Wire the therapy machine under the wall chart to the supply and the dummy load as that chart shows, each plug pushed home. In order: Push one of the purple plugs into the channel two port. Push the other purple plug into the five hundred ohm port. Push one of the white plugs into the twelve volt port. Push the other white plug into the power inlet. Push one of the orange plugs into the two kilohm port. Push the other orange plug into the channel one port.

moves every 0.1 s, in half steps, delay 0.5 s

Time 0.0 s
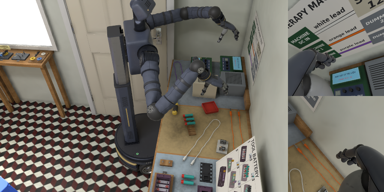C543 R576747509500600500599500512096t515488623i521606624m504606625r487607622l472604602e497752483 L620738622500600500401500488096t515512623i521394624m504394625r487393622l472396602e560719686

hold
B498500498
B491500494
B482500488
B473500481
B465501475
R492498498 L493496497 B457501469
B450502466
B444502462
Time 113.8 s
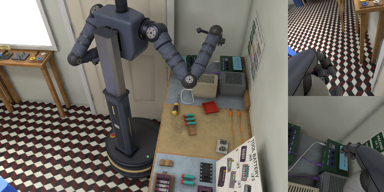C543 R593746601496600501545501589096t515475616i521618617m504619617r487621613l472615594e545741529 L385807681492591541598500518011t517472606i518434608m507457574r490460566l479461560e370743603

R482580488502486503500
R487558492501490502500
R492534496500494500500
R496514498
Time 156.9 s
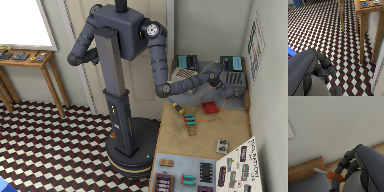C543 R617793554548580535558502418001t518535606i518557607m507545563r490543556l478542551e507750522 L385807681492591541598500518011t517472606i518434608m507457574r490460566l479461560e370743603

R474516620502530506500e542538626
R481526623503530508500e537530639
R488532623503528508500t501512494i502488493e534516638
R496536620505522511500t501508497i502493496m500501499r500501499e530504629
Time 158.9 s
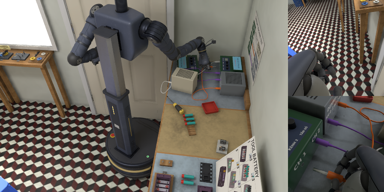C543 R606820655545589507481518403002t518535606i518557607m507546562r490544555l478542550e533760622 L385807681492591541598500518011t517472606i518434608m507457574r490460566l479461560e370743603

R523500495501506509500
R526500495502504506500
R521502496
R517500496
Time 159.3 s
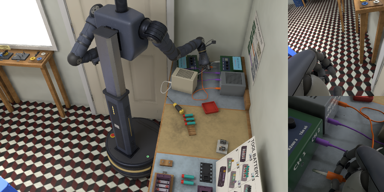C543 R606820655545589508481518403002t518534606i520557608m507546562r490544555l478542550e533760622 L385807681492591541598500518011t517472606i518434608m507457574r490460566l479461560e370743603

R515498497
R515500497
R512500497
hold
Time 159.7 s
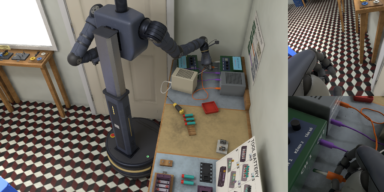C543 R610820654541591507477518404002t517534606i518557608m507546562r490544555l478542550e538756624 L385807681492591541598500518011t517472606i518434608m507457574r490460566l479461560e370743603

hold
R501500502
R510500501t501511495i502489494m500499501
R521500498t501512494
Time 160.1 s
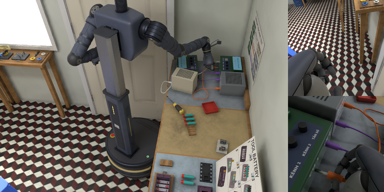C543 R613820653541591507477518404002t517534606i518557608m507546562r490544555l478542550e541754624 L385807681492591541598500518011t517472606i518434608m507457574r490460566l479461560e370743603

R522500497t502513493i503487493
R521500498t502515492i503485491
R516500499t503517490i504483489
R519498497t503519489i504481488
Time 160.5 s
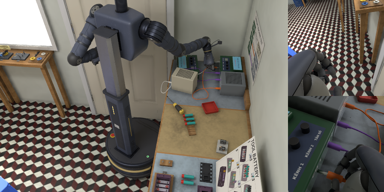C543 R614820653541591507477518404002t517535606i518557608m507546562r490544555l478542550e542754624 L385807681492591541598500518011t517472606i518434608m507457574r490460566l479461560e370743603

R522498497t504521487i505479486
R524498496t504523485i505477483
R526498495t505523485
R527498494
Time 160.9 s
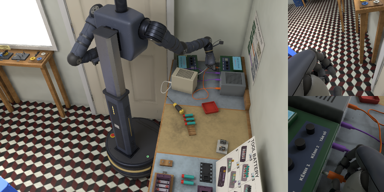C543 R616820653541591507477517404001t517535606i518558608m507545563r490544555l478542550e545751625 L385807681492591541598500518011t517472606i518434608m507457574r490460566l479461560e370743603

R524498496
R521498496
hold
hold
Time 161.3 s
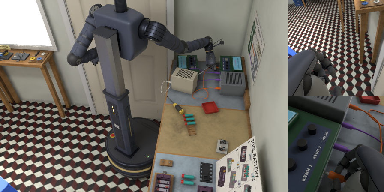C543 R617820653541591507477517404000t516536605i518558608m507545563r490544555l478542550e546750626 L385807681493591541598500518011t517472606i518434608m507457574r490460566l479461560e370743603

hold
R512498497
R506498498
R500500500
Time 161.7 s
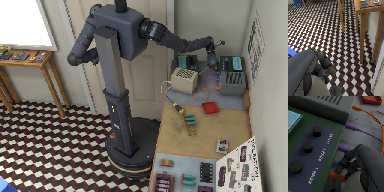C543 R620820652541591507477517404000t516536605i518558608m507545563r490544555l478542550e548748626 L385807681493591541598500518011t517472606i518434608m507457574r490460566l479461560e370743603

R496500501
hold
Rt504522486i505479485m500501499
Rt503518489i504482488
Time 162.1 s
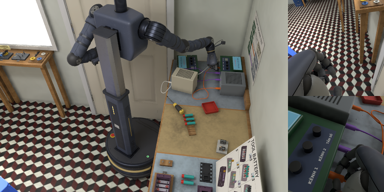C543 R620820652541591507477518404000t516536606i518558608m507545563r490544555l478542550e548748626 L385807681492591541598500518011t517472606i518434608m507456574r490460566l479461560e370743603

Rt502513493i503486492m500501498r500501499l500501499
R498500501t501509495i502490495m500500499r500500499
Rt500503498i500496498m500499500l501500500
R498500501t500499500i500501500m500500501r500500501l500499501
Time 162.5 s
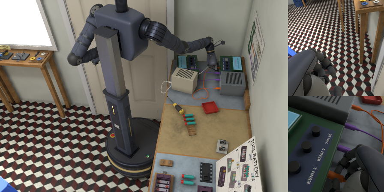C543 R619820652541591507477518404000t517536606i519558608m507545563r490544555l478542550e546750625 L385807681492591541598500518011t517472606i518434608m507457574r490460566l479461560e370743603

Rt500498500i500502500m500500501
Rt500497500i500503500
Rt500496501i500503499
Rt500495500i499506499m500499505r500500503l500500503
Rt500497500m500499506r500497506l501499504
Ri499503500m500500506r500497507l501498506
Rm499500506r500499504l501499503
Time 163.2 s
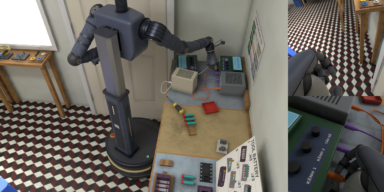C543 R619820652541591507477518404004t517534606i518560609m507545562r490544556l477542550e546750625 L385807681492591541598500518011t517472606i518434608m507457574r490460566l479461560e370743603

R500498500i500499500m499499505r500500502
Rm500499504r500500502l500500502
R498494501
R489476502r500500502
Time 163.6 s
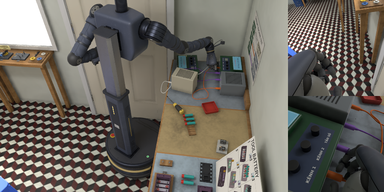C543 R619820652541591507477518404012t517528606i517565608m507544567r490543559l477541553e546750625 L385807681492591541598500518011t517472606i518434608m507457574r490460566l479461560e370743603

R479456504500498500500r500499501l501500501
R464448504500490500500r500499501
R453446505499480498500
R432446506499468496500l500499501
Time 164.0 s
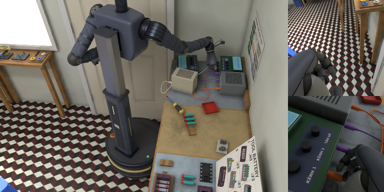C543 R619820652541591507477518404011t517528607i517566608m506543573r490541564l478540557e546750625 L385807681492591541598500518011t517472606i518434608m507457574r490460566l479461560e370743603

R417448509499456496500
R403456513499452496500e442552430
R397466518499452496500e454540427
R399478521502450499500e451532437
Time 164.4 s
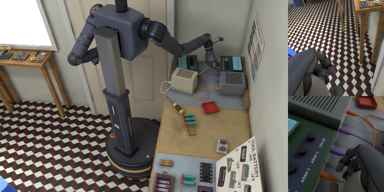C543 R615812653541591509480518404011t517528607i517565608m506543574r490540566l479540559e540756623 L385807681492591541598500518011t517472606i518434608m507456574r490460566l479461560e370743603

R407486523504446502500e454524444
R406490524502444503500e458520444
R401492525502446503500e462514446
R398494527504446502500e466512448
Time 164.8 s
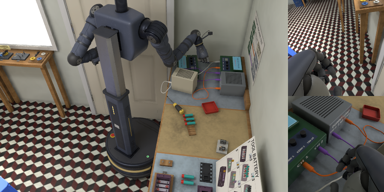C543 R597801656539590521510518402011t517528607i517565608m506543574r490540566l478539560e525768611 L385807681492591541598500518011t517472606i518434608m507457574r490460566l479461560e370743603

R399496528505446504500e471508452
R405500527505446504500e479506454
R413502524504446502500e487504456
R407508526504446502500e489502457
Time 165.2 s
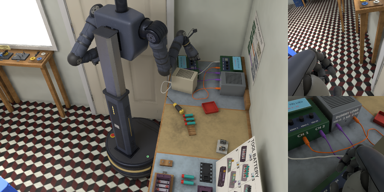C543 R575797661528589536547520414011t517528607i517565608m506543574r490540566l478539560e515774598 L385807681492591541598500518011t517472606i518434608m507457574r490460566l479461560e370743603

R394512529507448503500e500500460
R394516529508450504500e536496464
R404518525507452503500e566492473
R430518517507460503500e557492484
